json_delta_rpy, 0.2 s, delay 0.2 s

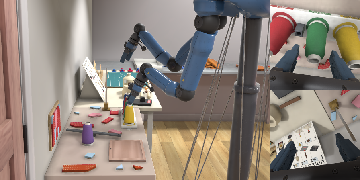R 656 -278 319, 42 -1 -91, 0 100 -1, 94. L 521 13 113, 41 14 -90, -33 95 -1, 72. Base. Camera -121 1815 646, 31 -92 -23, -95 -32 2

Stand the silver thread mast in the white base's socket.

{"right": {"position": {"x": 18.4, "y": 31.0, "z": -5.7}, "rotation": {"roll": -0.5, "pitch": 4.6, "yaw": 5.8}, "grip": 0.48}, "left": {"position": {"x": 22.7, "y": 31.3, "z": 5.6}}}
